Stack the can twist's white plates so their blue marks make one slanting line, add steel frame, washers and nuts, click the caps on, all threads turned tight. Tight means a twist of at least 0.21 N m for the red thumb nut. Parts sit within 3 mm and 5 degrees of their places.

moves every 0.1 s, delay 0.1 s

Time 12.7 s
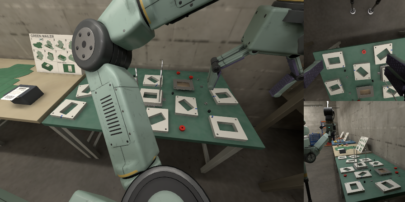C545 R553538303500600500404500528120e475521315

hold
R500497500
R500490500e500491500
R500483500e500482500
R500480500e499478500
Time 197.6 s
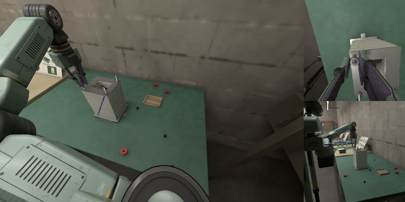C545 R416575362500600500541500591017e426545278

R500514500e499498495
R500508500
R500504500
R500501500500500499512
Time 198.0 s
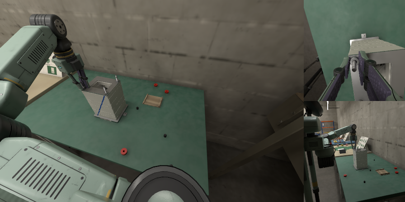C545 R416580362500600500541500591017e425545275

hold
hold
R500500500
hold
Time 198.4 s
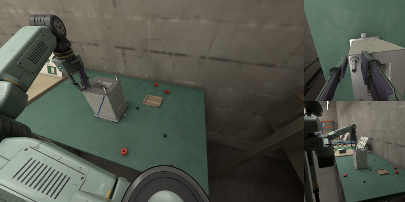C545 R416580362500600500541500591030e425545276

hold
R500494500
R500486500
R500473500
R501464500
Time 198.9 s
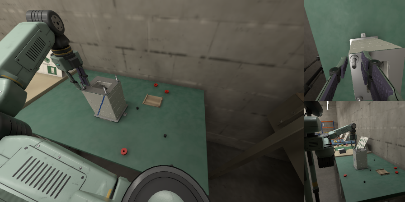C545 R416576362501600500541500591030e426544276

R506461503e510488514
R513465507500500501511e510494518
R529478514500499501500e510498521
R545491521e511499522
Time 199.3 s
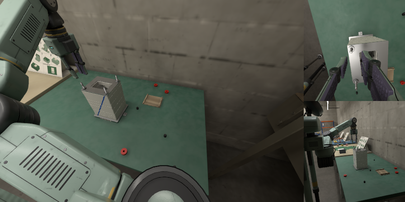C545 R420561364500600500540500591032e430539281

R555497526500499500500
R557500527500498500500
R557504527500498500500
R555507527500498500500
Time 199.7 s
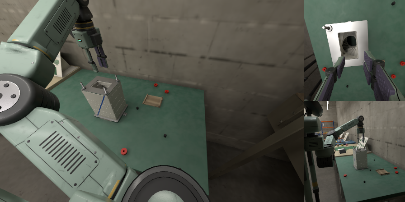C545 R443560374499600500538500592041e435538291

R555513527500498499500
R553518525500498499500
R549524523500498500500
R549529523
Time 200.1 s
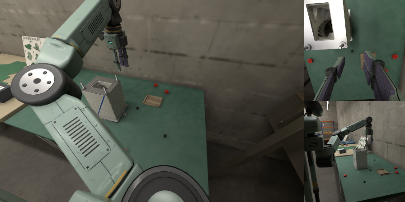C545 R466566385500600500535500593041e443538303

R547534523501498500500
R546539522501498499500
R544540521501498499500
R544540521
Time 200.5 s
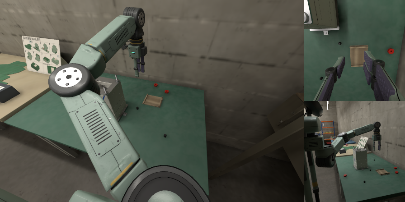C545 R485581394500600500533500594041e450544314

R545541522500498500500
R545541522500498500500
R546541522501498500500
R544539521501498500500
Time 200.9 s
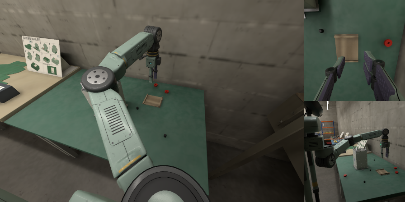C545 R505598404499600499530501595041e461552325

R545540521
R544541521501498499500
R539540520
R531536516501499500500
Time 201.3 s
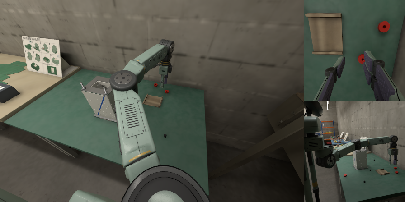C545 R523616412500600499528501596041e476560334

R520529510501499500500
R508519505
R500508502
hold
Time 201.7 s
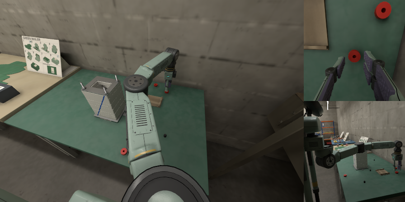C545 R531626416499600500527501596041e486567338

hold
R500503500
R500507500
R499513500
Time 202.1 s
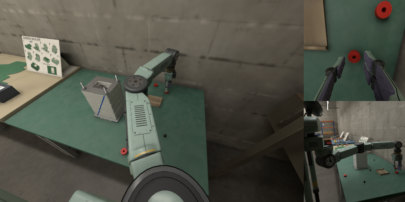C545 R531627416500600500527500596041e486567338

R499516500
R499514499
R500509499
hold
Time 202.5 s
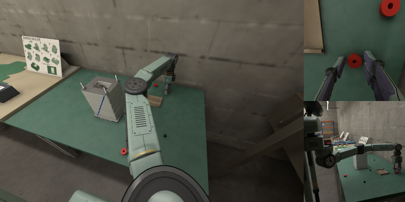C545 R530633416500600500527500596041e485570338

hold
R500500500500500500460
hold
hold
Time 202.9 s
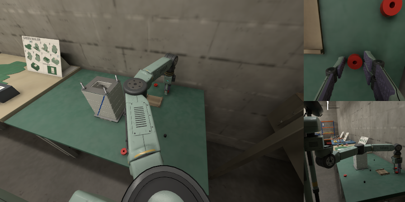C545 R531634416500600500527500596037e485571338

hold
hold
hold
hold
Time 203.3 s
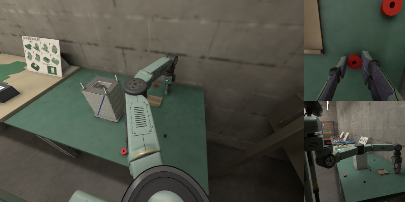C545 R531634416500600500527500596030e485571338

hold
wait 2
R500497500
R499491500
R495481498501497500500
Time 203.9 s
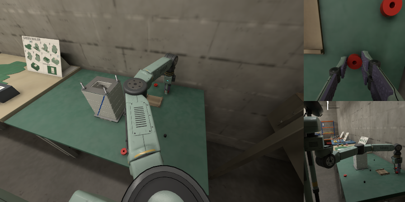C545 R531633415500600500527500596030e485570338

R489473495500494500500
R478465489500489500500e476484491
R469462485500484500500e468483487
R462459483500481500500
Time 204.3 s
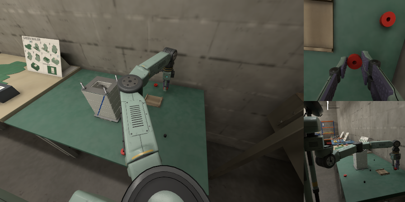C545 R526623413499600501518499598030e479565335

R461459482499481499500
R462459481499480499500
R460458480499479500500
R460458481499480500500
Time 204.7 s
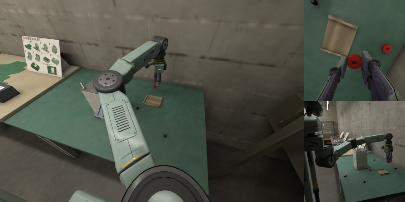C545 R510605406500600502490498599030e464556328

R461459481498480500500
R461459481499480500500
R460457481499480500500
R461459481499480500500
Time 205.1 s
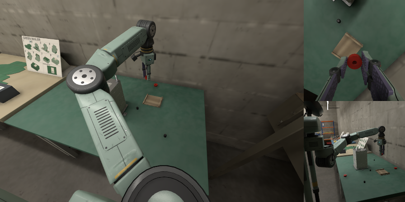C545 R493588398500600501461499592030e454546318

R460460482499480500500
R458465481500479500500
R456471479500480500500
R457480479499482500500
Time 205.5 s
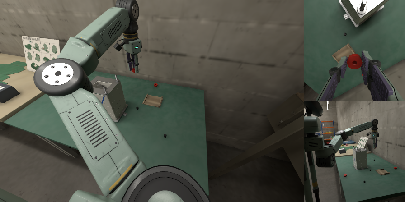C545 R476571390500600501436499576030e448538308

R457486480499482500500e484495478
R467493484499487500500e487499484
R479498490500492501500
R491501496500496501500
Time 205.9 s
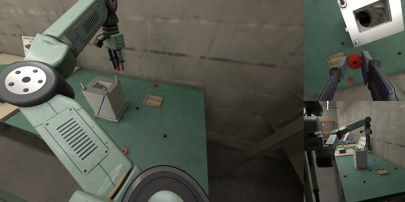C545 R459565382500600500419500559030e442535299

hold
hold
R500500500
hold
R499501498
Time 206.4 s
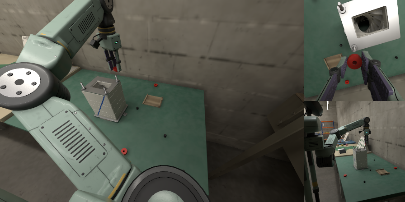C545 R456565381499600500417499556030e440535297

R498503497
R496505495500500499500
R495507493
R496509494
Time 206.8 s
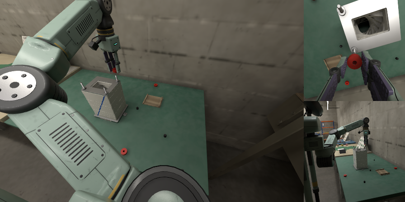C545 R455566379500600500417500556030e439536296

R498509497
R500511499499500500500
R500513500
R500514500
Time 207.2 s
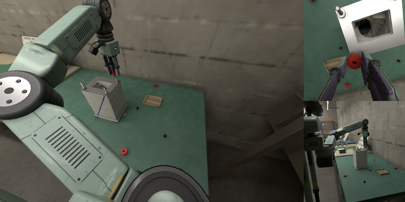C545 R455571378500600500417500556030e437538294

R500513500
R500511500
R500507500
hold
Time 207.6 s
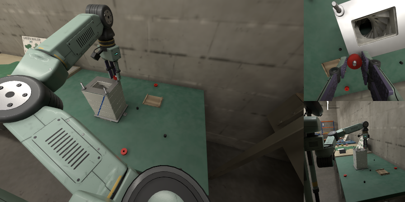C545 R454576378500600499417500556030e435540293

hold
R500502500501525500500
R500502500501549500500
R500502500500560500500
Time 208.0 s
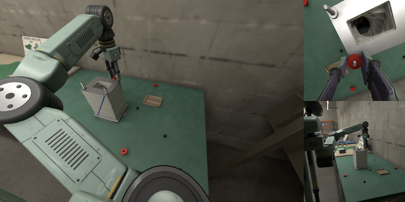C545 R454576378500600500433500574030e435541293

R500502500500560500500
R500502500500561500500
R500502500500561500500e500501500
R500502500500562500500
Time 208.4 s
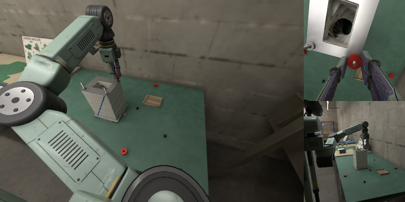C545 R454576378500600500514500599030e434544295

R500502500500560500500
R500502500500562500500e499499499
R500502500500561500500
R500502500500560500500
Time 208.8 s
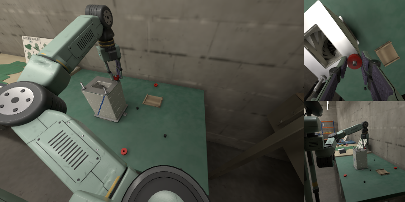C545 R454576378500600500585500552030e434545295

R500502500500561500500e500498498
R500502500500561500500
R500502500500562501500
R500502500500561501500e499502500
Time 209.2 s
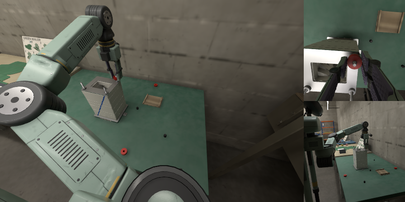C545 R454576378500600500594500467030e434544295

R500502500500561500500e500497497
R500502500500562500500
R500502500500561501500
R500502500500561501500e500498498
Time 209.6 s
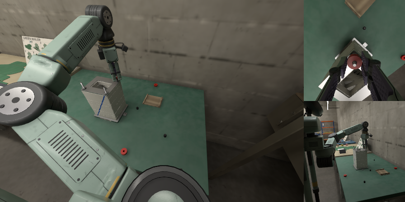C545 R454576378500600500534500406030e434544295

R500502500500560500500
R500502500500562500500
R500502500500561500500e499500499
R500502500501561500500e500494498
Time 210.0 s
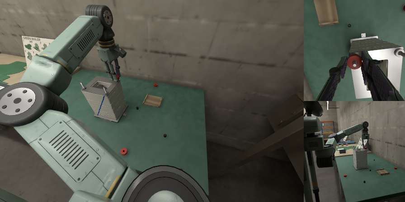C545 R454576378500600500449500414030e434545295

R500502500501560500500
R500502500500561500500
R500502500500558500500
R500502500500535500500
